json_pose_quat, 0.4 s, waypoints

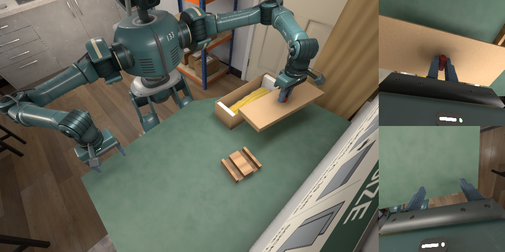R 397 -339 143, 0 0 -100, 18 -98 0, 84. L 499 355 153, 1 0 -100, 1 -100 0, 15. Base. Camera 812 -191 700, -57 23 -79, 48 88 -9
{"right": {"position": [0.397, -0.339, 0.143], "rotation": [0.000, -0.996, -0.092, -0.002], "gripper": 0.084}, "left": {"position": [0.499, 0.355, 0.153], "rotation": [0.000, -1.000, -0.004, -0.004], "gripper": 0.015}, "base": [0.000, 0.000, 0.000]}

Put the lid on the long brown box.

{"right": {"position": [0.396, -0.339, 0.143]}, "left": {"position": [0.392, 0.324, 0.166], "rotation": [-0.001, -0.999, -0.051, -0.005], "gripper": 0.010}}
